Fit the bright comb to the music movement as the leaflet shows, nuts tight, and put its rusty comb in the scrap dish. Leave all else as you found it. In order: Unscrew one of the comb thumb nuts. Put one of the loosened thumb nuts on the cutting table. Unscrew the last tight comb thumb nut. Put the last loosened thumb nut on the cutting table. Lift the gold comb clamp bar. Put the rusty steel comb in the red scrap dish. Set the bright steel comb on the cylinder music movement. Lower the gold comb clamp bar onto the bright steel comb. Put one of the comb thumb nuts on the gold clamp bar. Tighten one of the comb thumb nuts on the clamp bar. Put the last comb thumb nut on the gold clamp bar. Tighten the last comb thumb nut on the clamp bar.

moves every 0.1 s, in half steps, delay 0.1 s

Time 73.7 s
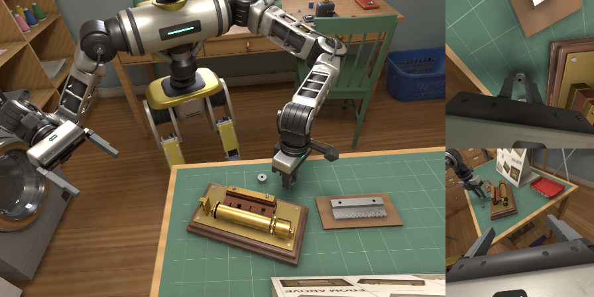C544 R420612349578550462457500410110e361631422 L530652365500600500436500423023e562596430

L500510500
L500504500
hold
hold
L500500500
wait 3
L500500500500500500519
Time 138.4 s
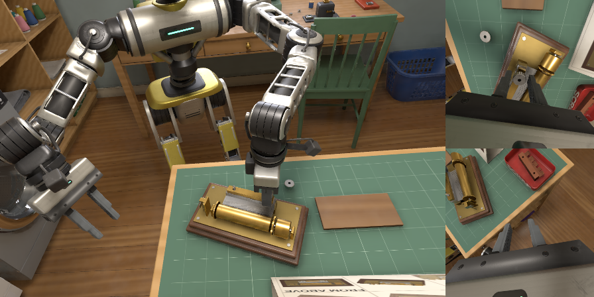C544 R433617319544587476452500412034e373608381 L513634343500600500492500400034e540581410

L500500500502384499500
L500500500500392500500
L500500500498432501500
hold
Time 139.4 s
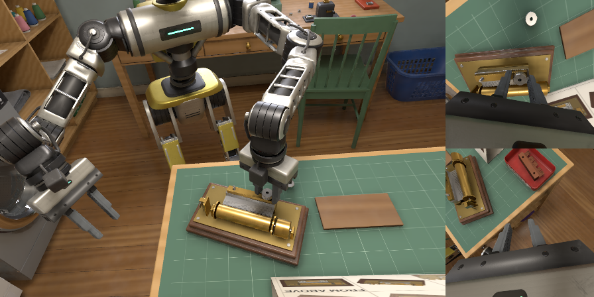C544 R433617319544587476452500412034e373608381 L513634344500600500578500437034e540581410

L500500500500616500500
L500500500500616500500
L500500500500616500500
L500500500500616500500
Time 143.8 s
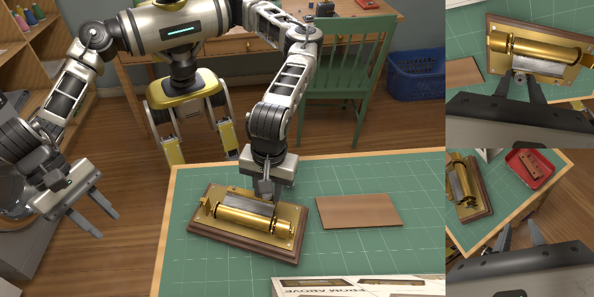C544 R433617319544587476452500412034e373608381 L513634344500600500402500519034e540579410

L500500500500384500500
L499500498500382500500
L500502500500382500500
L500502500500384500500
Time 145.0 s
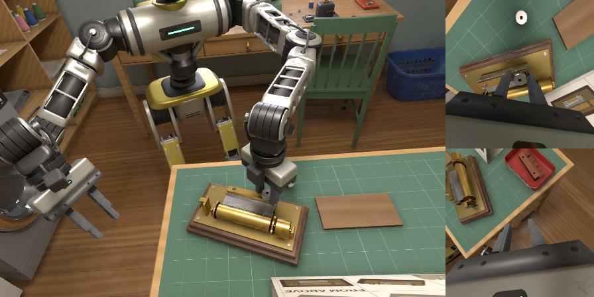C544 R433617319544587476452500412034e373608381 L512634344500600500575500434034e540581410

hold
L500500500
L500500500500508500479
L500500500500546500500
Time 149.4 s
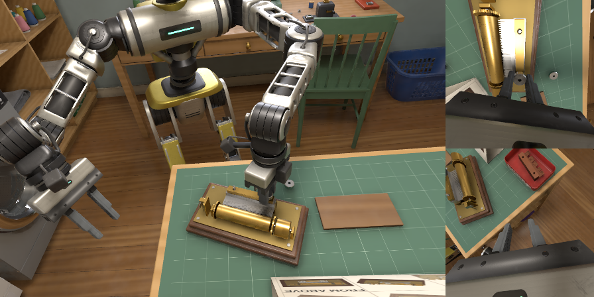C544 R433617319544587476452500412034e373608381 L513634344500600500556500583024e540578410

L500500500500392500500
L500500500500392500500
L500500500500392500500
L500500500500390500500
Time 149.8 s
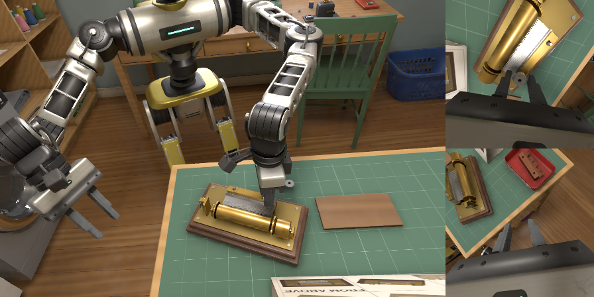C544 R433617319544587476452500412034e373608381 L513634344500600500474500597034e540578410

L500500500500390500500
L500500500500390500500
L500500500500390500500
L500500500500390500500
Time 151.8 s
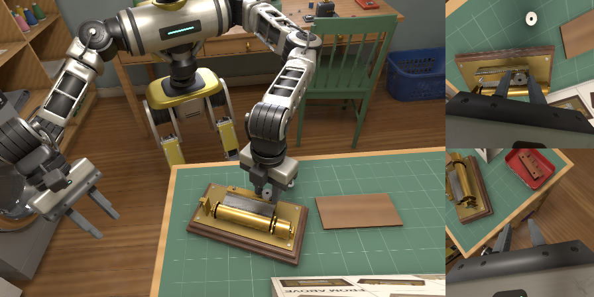C544 R433617319544587476452500412034e373608381 L513634344500600500578500437034e540582411

L500502500500532500480
L500500500500562500500
L500500500500574500500
L499500498500572500500
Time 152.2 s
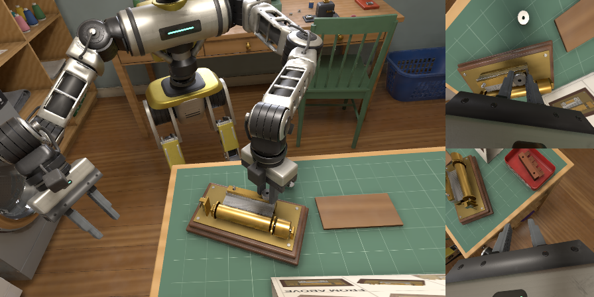C544 R433617319544587476452500412034e373608381 L513634344500600500562500421025e540582411

L500500500500552500500
L500500500500534500500
L500500500500528500500
L500500500500492500500
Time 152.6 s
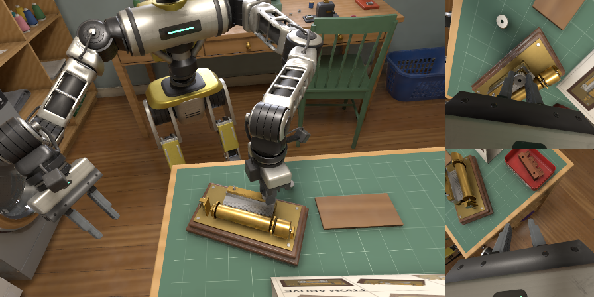C544 R433617319544587476452500412034e373608381 L513634344500600500525500403024e540581410

hold
hold
hold
hold
L500500500500514500500
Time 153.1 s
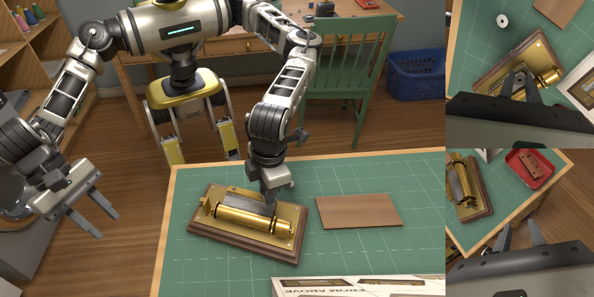C544 R433617319544587476452500412034e373608381 L513634344500600500530500404023e540581410

L500500500500530500500
L500500500500540500500
L500500500500542500500
L500500500500542500500
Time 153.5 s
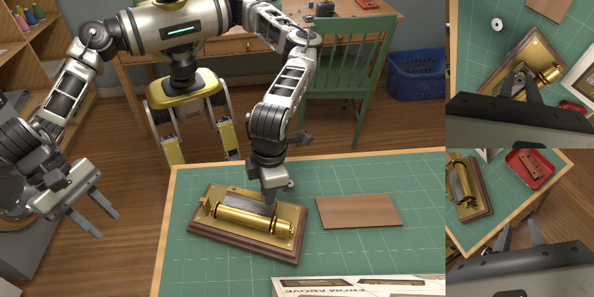C544 R433617319544587476452500412034e373608381 L513634344500600500510500400025e540581410

L500500500500540500500
L500500500500526500500
hold
hold
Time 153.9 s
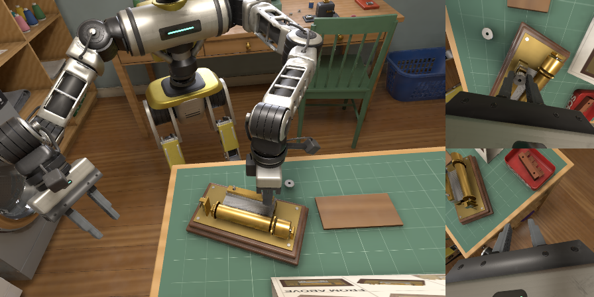C544 R433617319544587476452500412034e373608381 L513634344500600500488500401025e540581410

L500500500500502500517
hold
hold
hold
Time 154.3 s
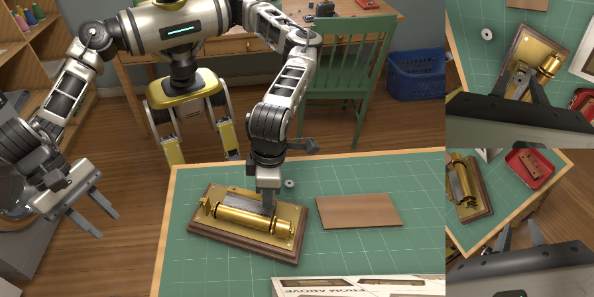C544 R433617319544587476452500412034e373608381 L513634344500600500487500401042e540581410

hold
L500492500
L501484502500498500500
L504470505500496500500
L509462511500494500500
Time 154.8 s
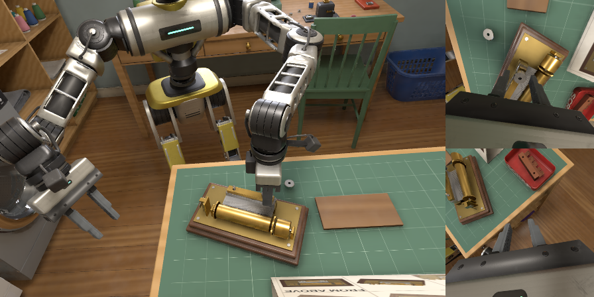C544 R433617319544587476452500412034e373608381 L513631344500600500488500401042e541579411

L523462529500486500500
L538472549500478500500
L548496562500474500500
L552522567500472500500
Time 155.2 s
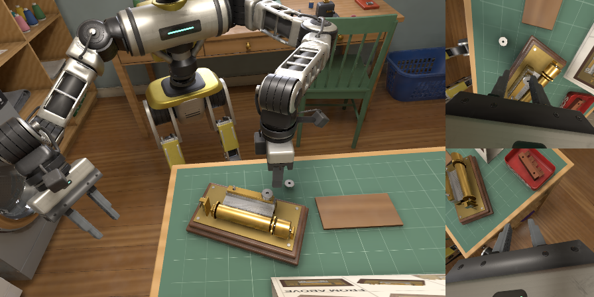C544 R433617319544587476452500412034e373608381 L519625352500600499500499400042e549577415

L546550558502474499500
L537568547503476501500
L524572531501482502500
L514564518500488500500
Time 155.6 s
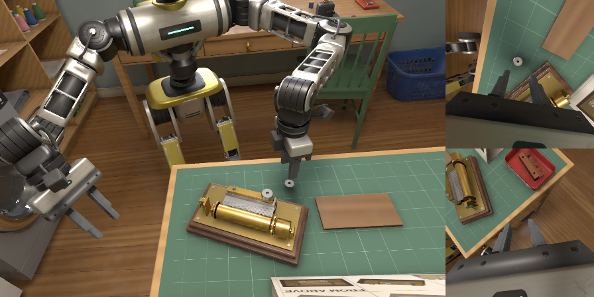C544 R433617319544587476452500412034e373608381 L529638364500600500521500402042e564585428

L506542508
L502522504500498500500
hold
L500504500
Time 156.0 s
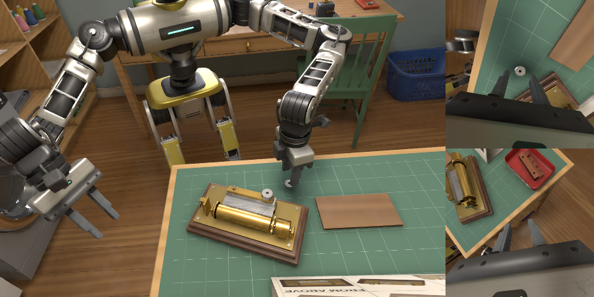C544 R433617319544587476452500412034e373608381 L530644365500600500523500403042e564588429

hold
hold
L500510500
L502522499
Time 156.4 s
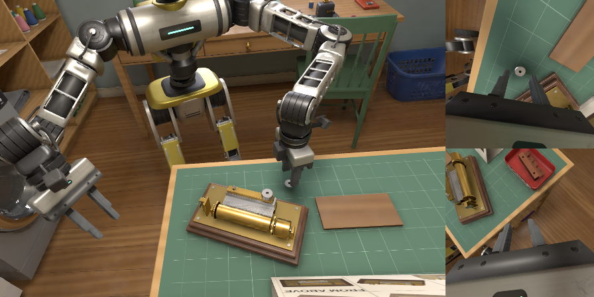C544 R433617319544587476452500412034e373608381 L530645365500600500523500403042e564588429

L501534497
L499540498
L500532500
L500516500
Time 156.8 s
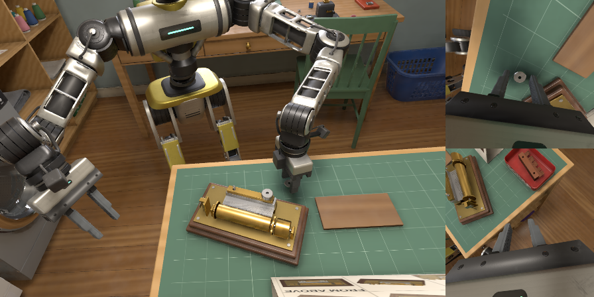C544 R433617319544587476452500412034e373608381 L530653365500600500523500403042e563592429

L500506500
hold
hold
L500500500502500499472
hold
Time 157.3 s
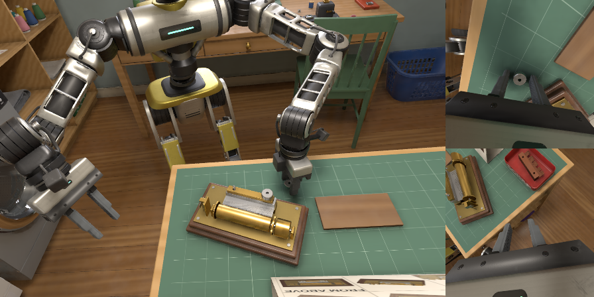C544 R433617319544587476452500412034e373608381 L530654365500600500523500403042e563592429

L500500500500500500500
hold
hold
L500492500
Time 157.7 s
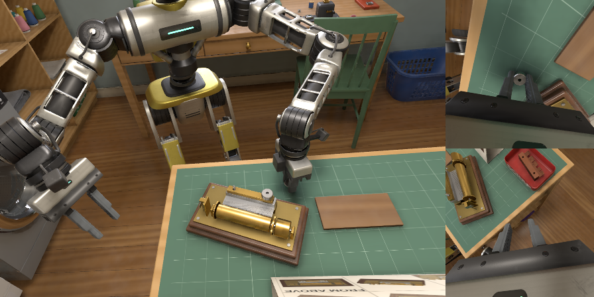C544 R433617319544587476452500412034e373608381 L530654365500600500523500403024e563592429

L498480501
L495458498500498500500
L487440495500494500500
L471424488500488500500
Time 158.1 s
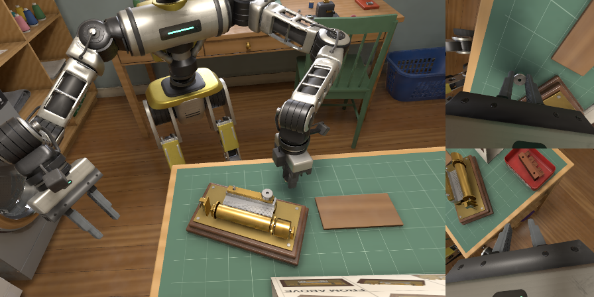C544 R433617319544587476452500412034e373608381 L529645364500600500525500403024e563588428

L457418481500482500500
L439426474500480500500
L424440469500478500500
L413458465500476500500
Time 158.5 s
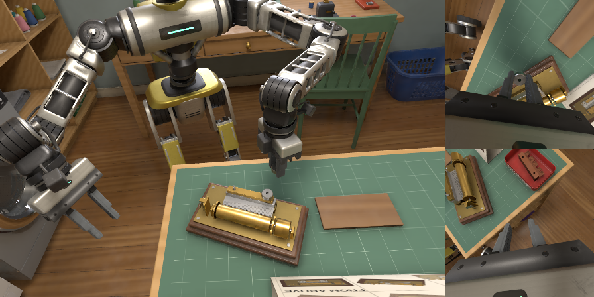C544 R433617319544587476452500412034e373608381 L518631360500600500538500407024e558583422

L408472463500478500500
L413488465500480500500
L426500468500482500500
L452510479498488501500
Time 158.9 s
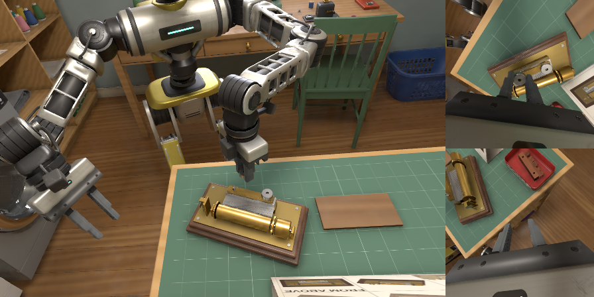C544 R433617319544587476452500412034e373608381 L497626352500600501554501416024e539579410

L476514490498494501500
L492514497
L497510499
L500506500500500500500
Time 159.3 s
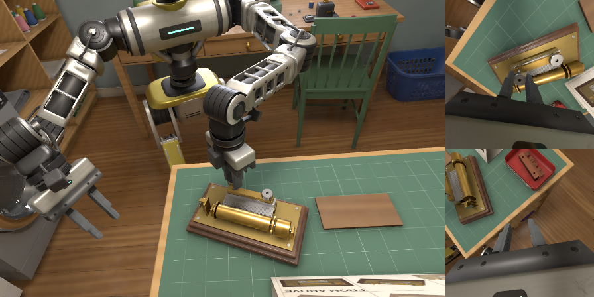C544 R433617319544587476452500412034e373608381 L494628350500600500556500417024e536580409

hold
hold
hold
L503500501500496500500
L503502503500492500500
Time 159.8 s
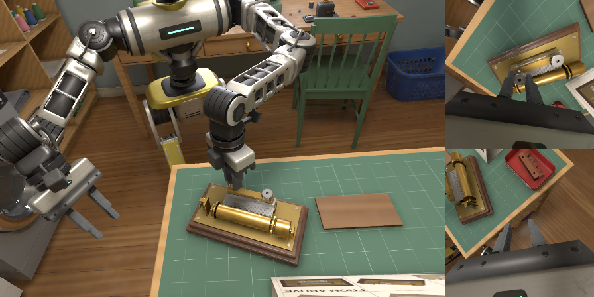C544 R433617319544587476452500412034e373608381 L494629351500600500557500418024e536581409

L501506502500494500500
L500508500500496500500
L500510500
L501510502
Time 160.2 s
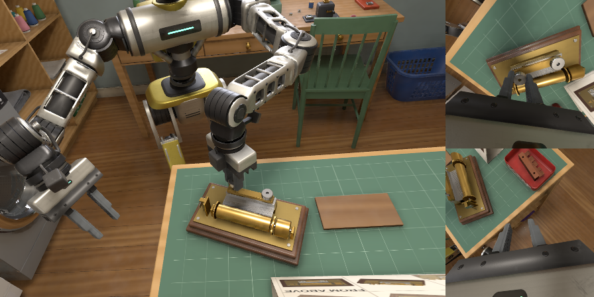C544 R433617319544587476452500412034e373608381 L494630351500600500560500420024e536581409

L501510502
L500510500
L500508500
L500508500
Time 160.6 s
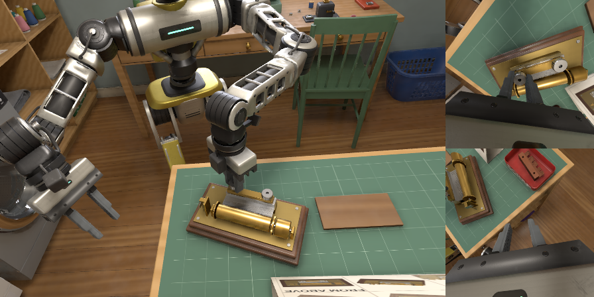C544 R433617319544587476452500412034e373608381 L494632351500600500560500420024e536583409

L500506500
hold
hold
L500504500500550500500
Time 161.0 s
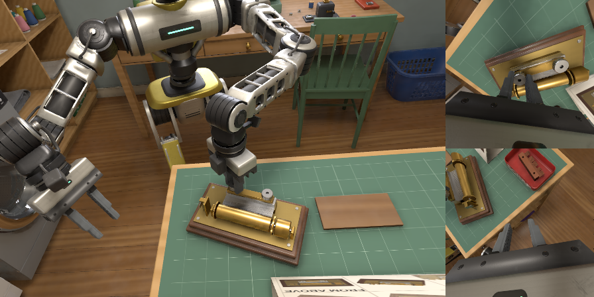C544 R433617319544587476452500412034e373608381 L494633351500600500560500420023e536583409

L500504500500598500500
L500504500500616500500
L500504500500618500500
L500504500500618500500
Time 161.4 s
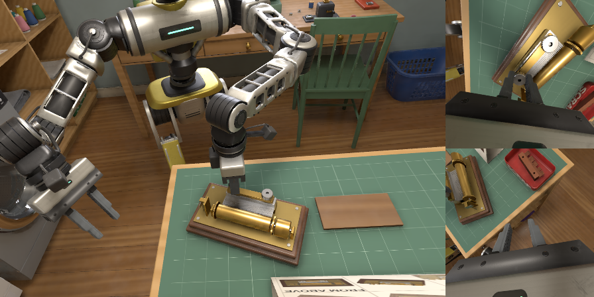C544 R433617319544587476452500412034e373608381 L494633351500600500495500400023e537582409

L501504502500618500500
L501504502500618500500
L501504502500618500500
L501504502500618500500
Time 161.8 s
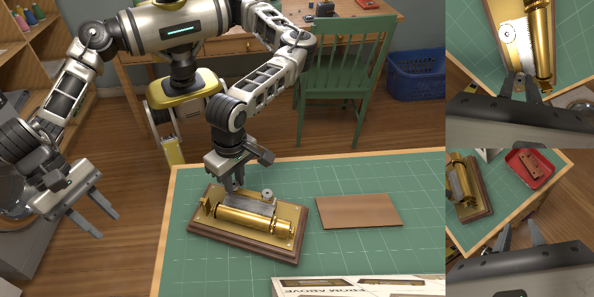C544 R433617319544587476452500412034e373608381 L494633351500600500419500441023e537580409

L501504502500618500500
L502504504500620500500
L502504504500620500500
L503504503502618499500
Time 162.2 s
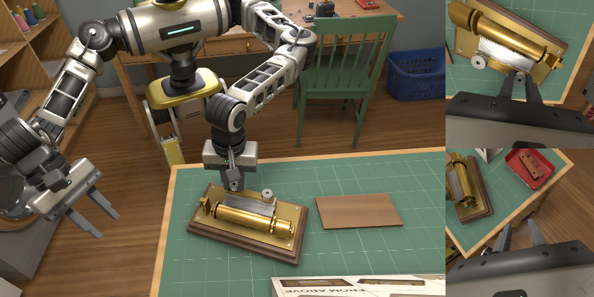C544 R433617319544587476452500412034e373608381 L494633351500600499407500538023e537579409

L503504503502618499500
L503504503502618499500
L503504503502618499500
L505504502502618499500
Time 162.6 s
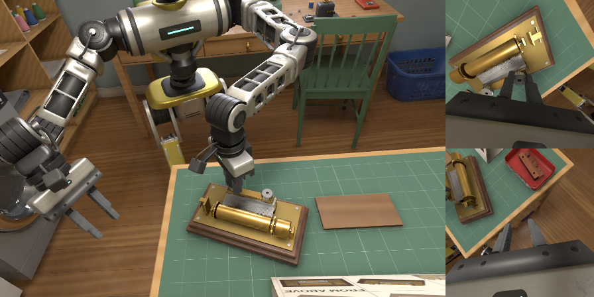C544 R433617319544587476452500412034e373608381 L494633351500600500471500596023e537578409

L505504502500618500500
L504504500499618498500
L504504500501618497500
L504504500499618498500
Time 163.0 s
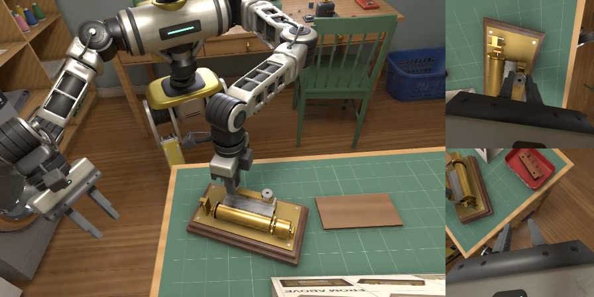C544 R433617319544587476452500412034e373608381 L494633351500600500557500582023e537578409

L504504500500618500500
L504504500500618500500
L504504498499618498500
L504504498499618498500
